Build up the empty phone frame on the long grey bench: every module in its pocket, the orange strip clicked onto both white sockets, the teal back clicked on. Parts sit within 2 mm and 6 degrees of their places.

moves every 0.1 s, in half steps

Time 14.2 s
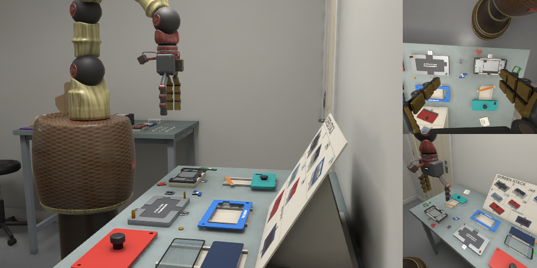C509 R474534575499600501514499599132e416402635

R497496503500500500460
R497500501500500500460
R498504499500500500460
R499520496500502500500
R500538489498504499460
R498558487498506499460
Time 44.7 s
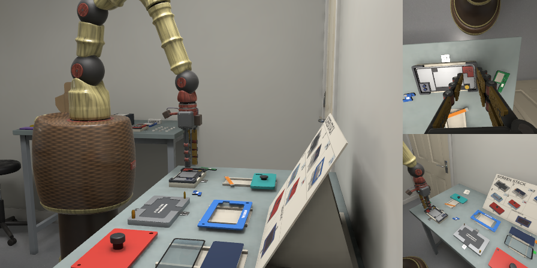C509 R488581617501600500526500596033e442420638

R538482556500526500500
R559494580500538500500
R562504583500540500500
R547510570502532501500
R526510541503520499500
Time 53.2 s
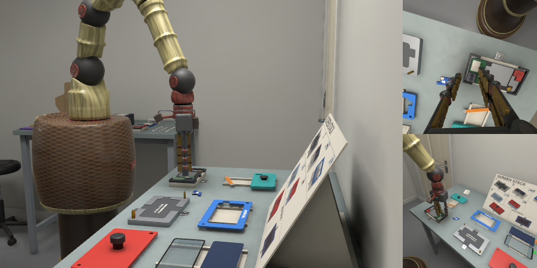C509 R486580580500600500484500599040e440425619

R524496451498400499500
R521496452498400499500
R519496452498400499500
R521496452498400499500
R519500458498412499500
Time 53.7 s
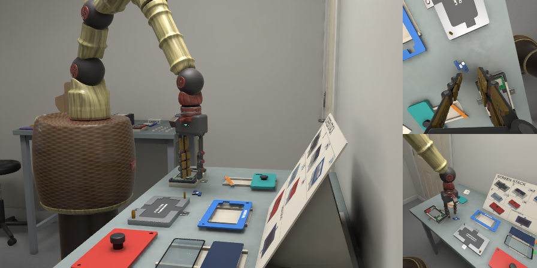C509 R492580566500600501411500546038e443430612

R515508469498432499500
R509512482498456499500
R503508492498480499500
R498504499498494499500
hold
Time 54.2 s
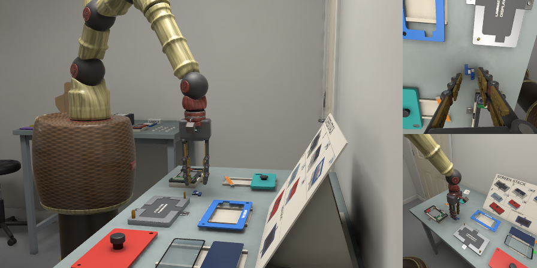C509 R495583561500600500401500511038e445433609

R499498504
hold
hold
R499504502
R499512502
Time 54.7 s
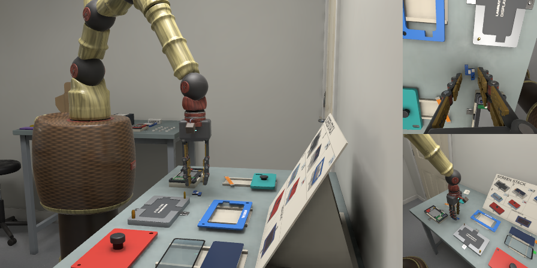C509 R495583561500600500401500511038e445434609

R497520503500502500500
R497524501
R497524501
R499518504
R499510504
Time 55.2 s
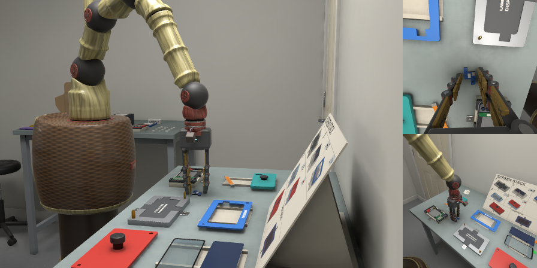C509 R495590561500600500401500512038e448438606

R499506504
hold
R497502501500500500484
hold
hold
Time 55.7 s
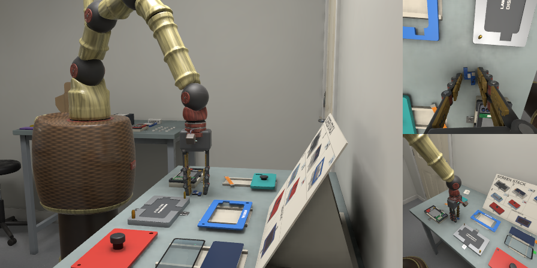C509 R495591561500600500401500512038e448439606

hold
hold
hold
hold
hold
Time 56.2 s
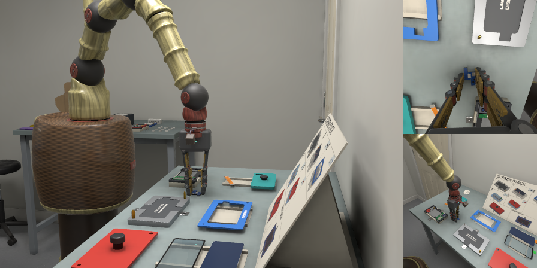C509 R494591561500600500401500512027e448439606

R501500503499500497495
hold
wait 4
R499484502
R499464504500502500500
R499444510500508500500
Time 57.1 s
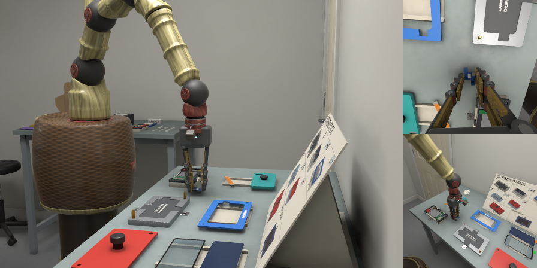C509 R495588561500600500401500512027e447437607

R496440522500516500500
R495458545500538500500
R495482568502560501500
R496496583502574501500
R498496590500582500500
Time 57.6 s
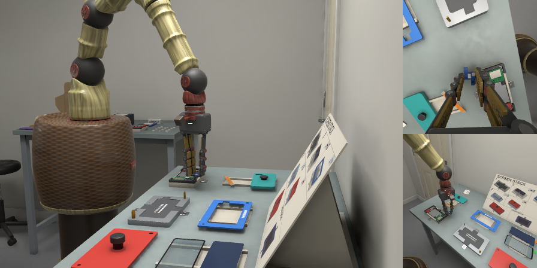C509 R494580577500600500419500558027e444428617

R494496595500586500500
R494496595503586499500
R494496594503586499500
R494498594503586499500
R496498590503582499500
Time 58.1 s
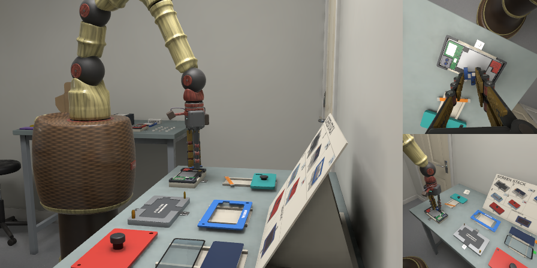C509 R493580602500600499485501599027e444422630

R495500585503576499500
R496508564503558499500
R497514539503538499500
R498518516503518499500
R499516504502506501500
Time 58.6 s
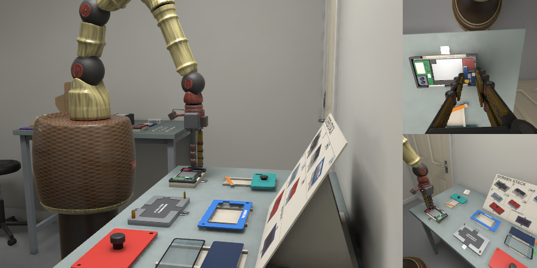C509 R493583614500600500523500597027e446422636

R498510499
R498504499
hold
R497498501
hold
hold
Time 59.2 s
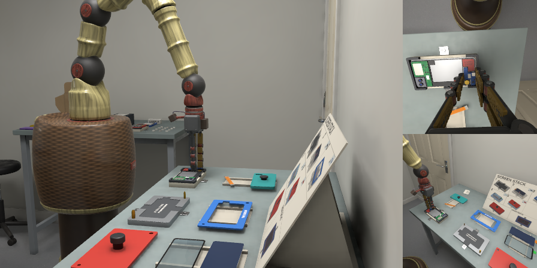C509 R493585614500600500524500597027e447424636

hold
hold
R498498499
hold
hold
R496496499
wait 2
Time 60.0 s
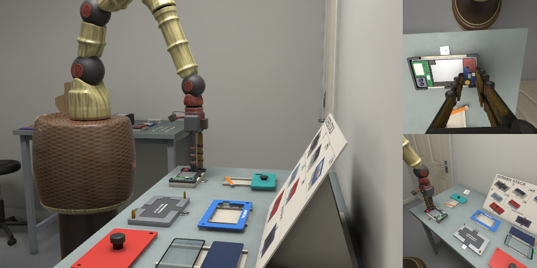C509 R493585614500600500524500597027e447424636

hold
R497498501500500500510
R497498501500500500506
hold
hold
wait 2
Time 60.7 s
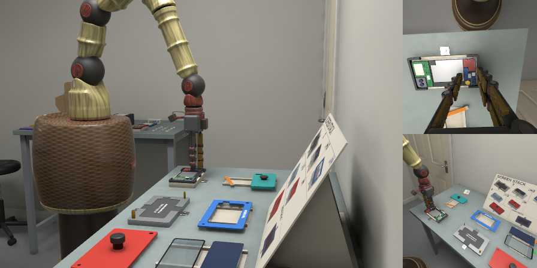C509 R492585614500600500524500597036e447424636

R500492500
R498484499
R503478499498498499534
R512474496
R539476486500496500500
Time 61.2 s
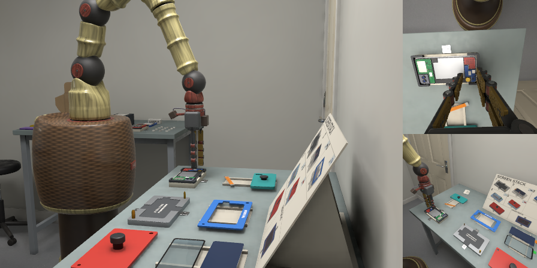C509 R493582614500600500523500597033e445422637

R574486471500492500500
R603494460500488500500
R618498455500486500500
R622496454501486498500
R620496453501486498500
